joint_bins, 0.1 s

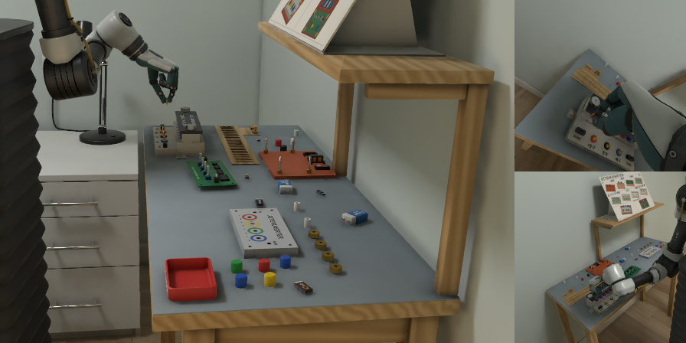R joints -2 12 103 -32 -93 77, 363 -409 103, 2 -12 -99, 17 -98 12, 0, tips 16 40 124, 16 55 125, 7 45 63, -10 43 56, -22 42 50. Torso joints 448. Base. Camera -1392 -639 474, 95 -1 -31, 0 -100 4

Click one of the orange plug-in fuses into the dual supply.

126 126 121 126 135 133 0 128 128 128 128 128 128 128 128 128 128 128 128 128 128 128 128 128 128 128
